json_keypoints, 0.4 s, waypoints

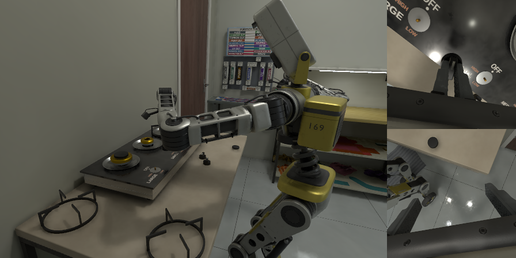R 275 -413 235, 28 38 -88, 81 -59 0, 110. L 449 290 161, 0 0 -100, 77 -64 0, 11. Base. Camera -187 874 517, 61 -73 -32, -77 -64 2
{"right": {"points": [241.5, -458.3, 340.6, 222.5, -374.5, 234.6, 327.1, -451.5, 234.5]}, "left": {"points": [448.6, 290.6, 280.6, 460.4, 280.6, 160.6, 436.8, 300.2, 160.6]}, "base": [0.0, 0.0, 0.000]}

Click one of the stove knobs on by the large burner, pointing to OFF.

{"right": {"points": [241.5, -458.2, 340.6, 222.4, -374.3, 234.6, 327.1, -451.5, 234.5]}, "left": {"points": [429.1, 368.7, 265.2, 435.2, 360.4, 145.2, 424.1, 377.1, 145.2]}}
